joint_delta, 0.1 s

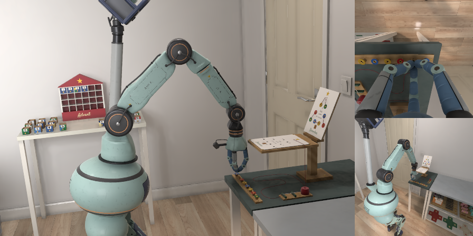R joints -2 31 108 0 33 -68, 455 14 858, -1 0 -100, 35 94 0, 4, tips 0 -8 147, 8 5 147, -11 6 147. Torso joints 269. Base. Camera 228 -1695 1517, -1 97 -24, 100 -1 -7

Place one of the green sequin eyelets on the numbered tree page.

R503443524501533496497t500507496i491495494m508495495 B500500500
